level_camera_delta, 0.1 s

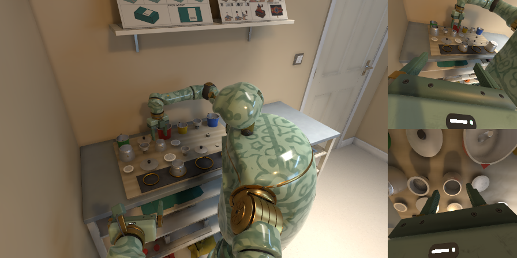R -188 681 1010, 0 100 1, 76 0 65, 64. L -158 547 430, -7 32 95, 100 -2 8, 110. Base. Camera 1637, 0 53 85, 100 0 0

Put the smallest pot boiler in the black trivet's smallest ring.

R499501498 L499500500 B500500500
